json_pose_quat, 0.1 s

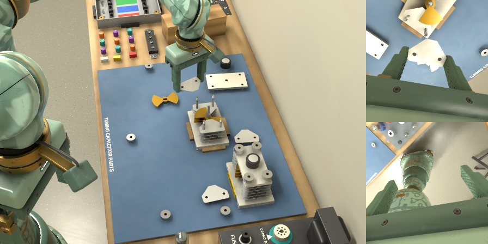R 385 -221 1308, 0 0 -100, 0 -100 0, 110. L 391 402 991, -1 -1 -100, -63 -77 1, 61. Base. Camera 663 -512 1864, -20 65 -73, 95 30 0
{"right": {"position": [0.385, -0.221, 1.308], "rotation": [0.000, 1.000, 0.000, -0.002], "gripper": 0.110}, "left": {"position": [0.391, 0.402, 0.991], "rotation": [0.005, 0.942, -0.336, -0.004], "gripper": 0.061}, "base": [0.000, 0.000, 0.000]}

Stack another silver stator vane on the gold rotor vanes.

{"left": {"position": [0.431, 0.393, 0.990], "rotation": [0.001, 0.876, -0.483, -0.001], "gripper": 0.051}}
